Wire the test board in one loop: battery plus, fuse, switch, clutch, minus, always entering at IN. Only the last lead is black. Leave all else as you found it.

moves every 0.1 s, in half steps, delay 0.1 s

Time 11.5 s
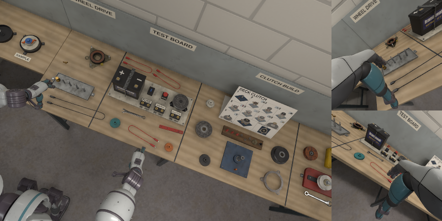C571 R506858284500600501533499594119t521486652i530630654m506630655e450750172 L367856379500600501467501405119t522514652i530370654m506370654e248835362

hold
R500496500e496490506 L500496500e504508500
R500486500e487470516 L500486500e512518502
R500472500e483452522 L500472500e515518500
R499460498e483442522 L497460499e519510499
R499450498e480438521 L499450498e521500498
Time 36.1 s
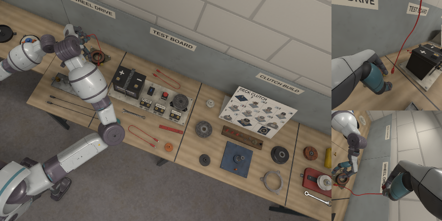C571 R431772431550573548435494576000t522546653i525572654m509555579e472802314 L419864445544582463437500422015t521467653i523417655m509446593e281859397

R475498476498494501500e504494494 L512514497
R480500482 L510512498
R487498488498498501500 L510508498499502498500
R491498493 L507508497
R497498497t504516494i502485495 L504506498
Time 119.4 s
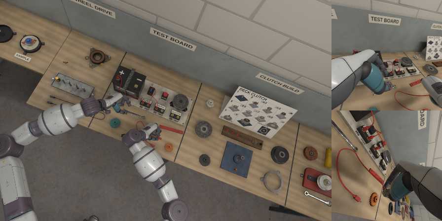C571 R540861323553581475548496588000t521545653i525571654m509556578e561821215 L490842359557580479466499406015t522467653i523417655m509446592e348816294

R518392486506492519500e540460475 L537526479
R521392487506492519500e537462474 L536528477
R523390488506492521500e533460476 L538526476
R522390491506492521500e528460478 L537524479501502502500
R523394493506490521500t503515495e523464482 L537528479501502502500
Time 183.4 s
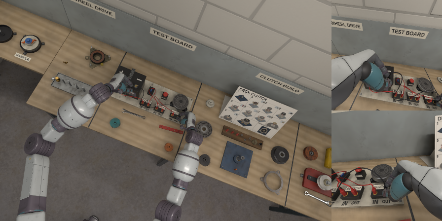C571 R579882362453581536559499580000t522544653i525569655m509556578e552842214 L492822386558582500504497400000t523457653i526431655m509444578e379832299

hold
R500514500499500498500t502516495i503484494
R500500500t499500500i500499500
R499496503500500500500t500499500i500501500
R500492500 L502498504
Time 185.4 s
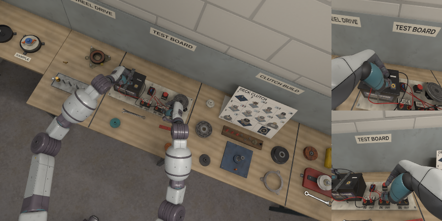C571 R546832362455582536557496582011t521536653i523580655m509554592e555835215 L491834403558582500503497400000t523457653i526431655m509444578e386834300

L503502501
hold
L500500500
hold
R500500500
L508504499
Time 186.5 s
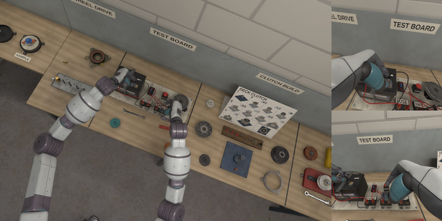C571 R545832362455582535557496582011t521536653i523580655m509554592e555835215 L497838402558582500504497400000t523457653i526431655m509444578e389835300

hold
hold
hold
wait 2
L502500499t504484495
hold
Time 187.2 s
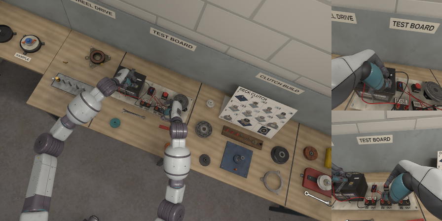C571 R545832362455582535557496582011t521536653i523580655m509554592e555835215 L498839402558582500504497400000t523457653i526431655m509444578e389835300

hold
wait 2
L500502500
L500506500
L500510500
L500510500
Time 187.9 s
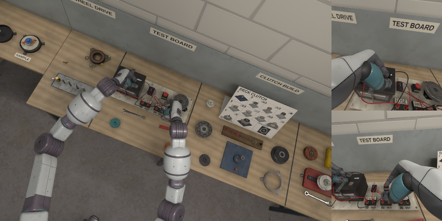C571 R545832362455582535557496582011t521536653i523580655m509554592e555835215 L498839402558582500504497400000t523458653i526431655m509444578e389835300

L500510500
L500512500
L498512501
L500514500
L500500500
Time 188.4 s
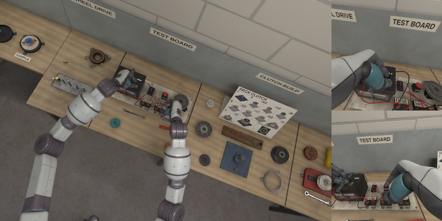C571 R545831362455582535557496582011t521536653i523580655m509554592e555835215 L497841402558582500504498400000t524458653i526431655m509444578e389836299

hold
hold
hold
hold
hold
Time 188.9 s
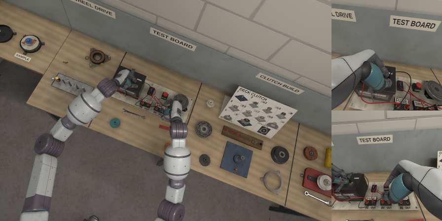C571 R545832362455582535557496582011t521536653i523580655m509554592e555835215 L498842402558582500504497400000t523458653i526431655m509444578e389836299

hold
Lt504475491i503526489m500500501
Lt505469488i505531485
Lt505468487i505532484
hold
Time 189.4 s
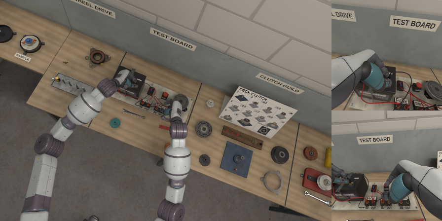C571 R545832362455582535557496582011t521536653i523580655m509554592e555835215 L498842402558582500504497400000t522457653i525432655m509444579e389836299

L500500500m500500499
L499502498
L499506498
L500510500
L500514500
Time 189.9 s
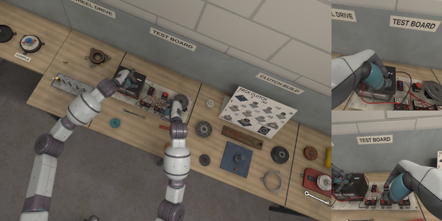C571 R545832362455582535557496582011t521536653i523580655m509554592e555835215 L498842402558582500504498400000t522457653i525432655m509444578e389837299

L500516500
L500518500
L503522501
L503526501
L503528501
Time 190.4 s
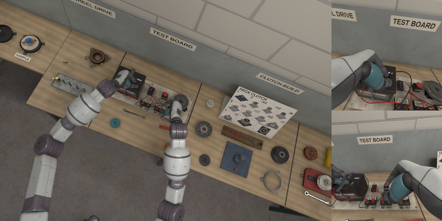C571 R545831362455582536557496582011t521536653i523580655m509554592e554835215 L497843402558581501504498400000t523457653i525432655m509444578e388838299

L503530501
L503534501t501468487i506532485
L503532501
hold
hold
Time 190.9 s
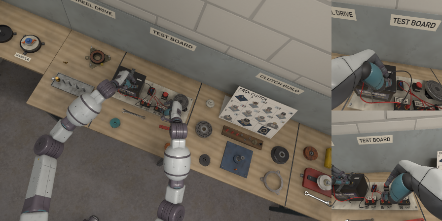C571 R545831362455582536557496582011t521536653i523580655m509554592e555835215 L497844402559581501504499400000t524457653i525432655m509444578e388838298

hold
Rt500498500i500502500 L501514502t501477492i504523490
Rt500495500i499506500 L500500500500500500500t500493498i501507498
Rt500492500i499508500 L500498500t501500500i501500500
R499498498 L497494499t501500500i501499500
R501492480 L487474499t501500500
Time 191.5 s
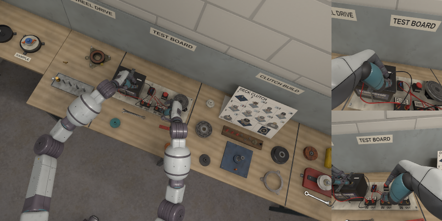C571 R545832363455582535557496582020t521530653i523586655m509554592e555835215 L497843402559581501504499400002t523460654i525431656m509444578e388838298

R502488462 L475452497t500500499i500500499
R506482446 L461432488t500503499i499497499
R503478434 L448426473t499506500i498491500m500501506e451472502
R507478426 L434436455t498509500i498488500m500502509e427480495
R504476425 L429456436t498510500i498487500m500501506e413494483
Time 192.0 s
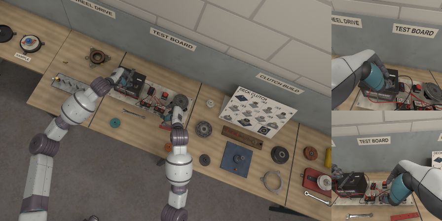C571 R546827350455582536557495582023t521528653i522588655m509554592e563841206 L488828398559581502504499400007t523463653i524425655m509445581e377833299

R505480431 L428470430498502501500t499511500i499489500m500503506e411500478
R504478440 L434470434t499506500i499492500m500501505e417494477
R505488453 L448478446
R504492466 L465484460t500499500m500498504
R502498484 L484494481m500499502
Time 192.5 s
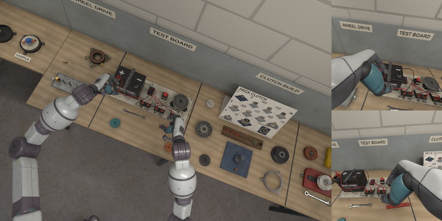C571 R547822334455582536557495582023t521528653i522588655m509554592e569844196 L471820382559581502504499400024t521474653i522412655m509447591e357832294

L496502495m500499502
hold
hold
hold
hold
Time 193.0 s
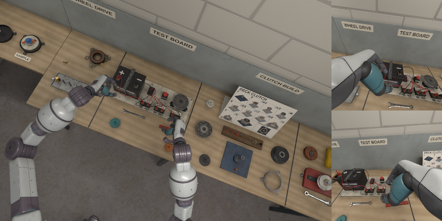C571 R547822332455582536557496582023t521528653i522588655m509554592e569844196 L469820381559581501504498400023t522472653i522411655m509446593e356832293

hold
hold
hold
hold
hold
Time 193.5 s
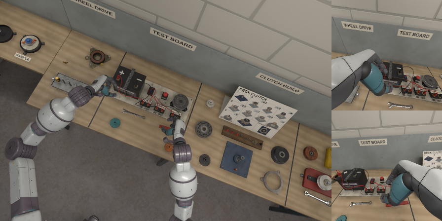C571 R547822332455582535557496582023t521528653i522588655m509554592e569844196 L469820380559581501503498400023t522472653i522411655m509446593e356832293

hold
hold
hold
hold
hold
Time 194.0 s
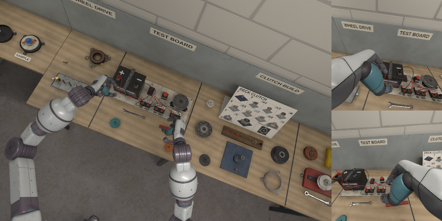C571 R547821332455582536557496582023t521528653i522588655m509554592e569844196 L469819380559581501503498400023t522472653i522411655m509446593e356832293

done
